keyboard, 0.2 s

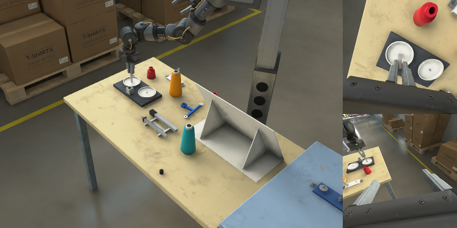R 49 960 2150, -84 42 -34, -42 -10 90, 110. L -208 1115 1694, 1 100 0, 84 -1 -55, 11. Camera 1211, 0 64 77, 100 -1 0

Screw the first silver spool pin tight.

L> e12 x11
